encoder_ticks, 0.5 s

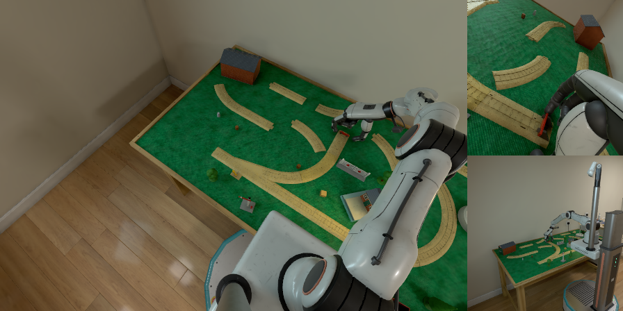R joints 3 74 49 -117 -86 97, 721 89 758, -14 -1 -99, 0 100 -1, 45, tips 18 18 167, 22 107 170, 9 62 97, -14 58 85, -31 58 76. Torso joints 551. Base. Head 35 63. Camera -6 193 1597, 37 26 -89, 58 -82 0
2087,2887,2601,719,1070,3156,45,18,18,167,22,107,170,9,62,97,-14,58,85,-31,58,76,551,0,0,2048,2448,2765

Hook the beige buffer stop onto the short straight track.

2091,2772,2732,720,1120,3092,39,20,24,170,21,109,172,9,62,105,-14,58,92,-30,55,84,551,0,0,2048,2447,2765
